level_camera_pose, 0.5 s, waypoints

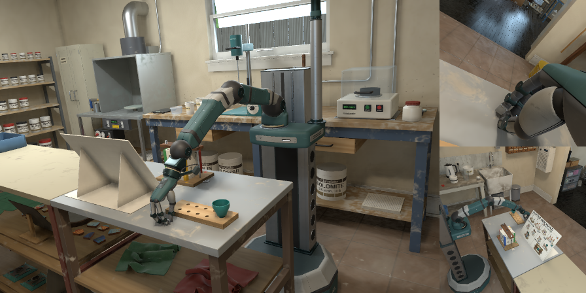R -217 510 1032, 9 99 -11, -75 0 -66, 7, tips 15 35 124, 24 56 126, 6 59 125. Base. Camera 1346, -2 26 97, 100 8 0
R446628508509599489425500434007t500500500i500500500m500500500 B500500500

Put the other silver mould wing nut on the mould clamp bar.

R443604544508599489416501446000t502512496i499495498m500495498
